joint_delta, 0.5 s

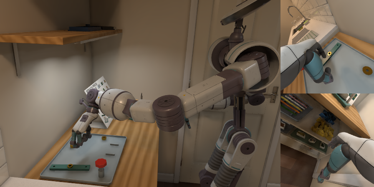R joints -40 20 15 132 13 -55 13, 232 -385 752, -9 -6 -99, 99 -14 -8, 119, tips 21 -14 152, 30 130 154, 6 130 155. L joints 75 33 -76 73 37 -99 111, 816 297 951, 0 -1 -100, -29 -96 1, 26, tips 24 -26 133, 25 -91 136, 8 -54 93. Torso joints 564. Base. Camera 454 1233 1555, 7 -95 -31, -100 -8 3

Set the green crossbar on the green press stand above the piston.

R499500500500500500500500t500500500i500500500m500500500 L501439529271499504559501t500500500i500500500m500501500 B500500500
